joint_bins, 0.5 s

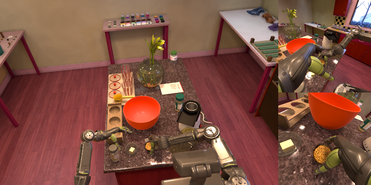R joints 91 3 -107 87 48 -61 114, 523 134 944, 4 34 -94, 99 -10 0, 96, tips 15 -11 123, 23 106 124, 6 105 125, -10 40 66, -21 39 59. L joints 64 76 -38 92 139 -81 -3, 404 295 1211, -32 -66 -69, -79 59 -20, 96, tips 15 12 123, 21 -106 124, 4 -106 125, -13 -107 122, -28 -104 102. Torso joints 451. Base. Camera -377 233 2267, 75 -4 -66, -12 -99 -7

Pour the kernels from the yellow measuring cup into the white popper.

128 128 128 128 128 128 128 212 128 140 129 129 118 129 128 121 128 128 128 128 128 128 128 128 128 128 128 128 128 128 255 128 128 128 128 128 128 128 128 128 128 128 128 128 128 128 128 128 128 128
